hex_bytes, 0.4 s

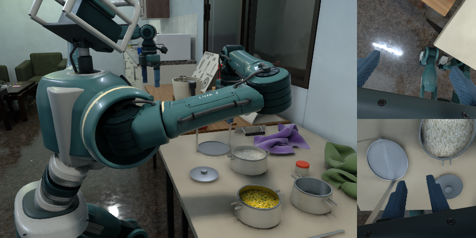R 161 288 865, -3 100 9, 35 9 -93, 32. L -124 221 1162, 0 100 0, 52 0 -85, 110. Base. Camera 455, 0 32 95, 100 1 0

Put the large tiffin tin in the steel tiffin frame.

8A48CF9CA8587F78A6C7C800800800800800800000800800800
